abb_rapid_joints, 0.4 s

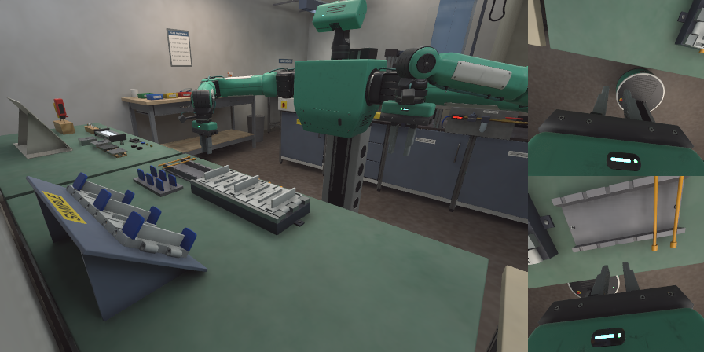R joints 81 67 -86 116 -95 88 -131, 505 -343 87, 0 0 -100, 0 -100 0, 26. L joints 94 80 -80 128 -81 100 50, 417 378 210, 0 -1 -100, 1 -100 1, 26. Torso joints 599. Base. Camera 1155 556 409, -69 -61 -38, -66 75 0
T_ROB_R: MoveAbsJ [81.1,66.7,-86.1,115.7,-94.9,87.6,-131.1], vmax, fine, tool0;
T_ROB_R: g_MoveTo 25.6;
T_ROB_L: MoveAbsJ [93.7,79.8,-79.8,127.9,-80.8,100.1,49.6], vmax, fine, tool0;
T_ROB_L: g_MoveTo 26.3;
Set_torso [599.3];
Set_base [0.0,0.0,0.0];

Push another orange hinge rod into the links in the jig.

T_ROB_R: MoveAbsJ [78.4,74.1,-85.6,110.3,-95.3,85.1,-143.5], vmax, fine, tool0;
T_ROB_L: MoveAbsJ [93.7,79.8,-79.8,127.8,-80.9,100.1,49.5], vmax, fine, tool0;
Set_base [0.1,0.0,0.0];
